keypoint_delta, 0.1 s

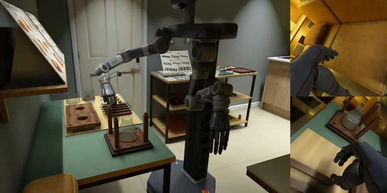R -197 454 1189, 9 100 3, 36 0 -93, 27, tips 15 26 124, 24 68 125, 6 68 126, -10 40 66, -22 39 59. L 290 460 762, 0 100 0, 32 0 95, 96, tips 15 12 123, 21 -106 124, 4 -106 125, -13 -107 122, -28 -104 102. Base. Camera 547, 0 32 95, 100 0 0

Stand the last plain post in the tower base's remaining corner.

R476525505521496515524497507t499500500i500500500r500501500l501500499 L500500500 B500500500
